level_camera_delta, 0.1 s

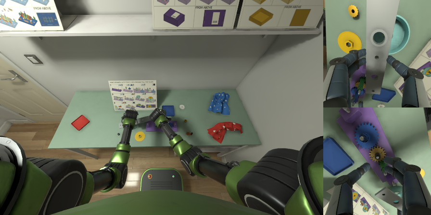R -2 894 430, 0 100 0, -43 0 -90, 31, tips 0 -24 146, 12 24 147, -12 24 146. L -221 895 431, 0 100 -1, -29 1 96, 43, tips 0 29 145, 12 -30 147, -12 -30 147. Base. Head 0 57. Camera 1796, 0 84 54, 100 0 0

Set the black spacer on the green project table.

R500524500500500500499t500500500i500500500m500500500 L500500500500500500486t500485496i500513497m500513497 B500500500
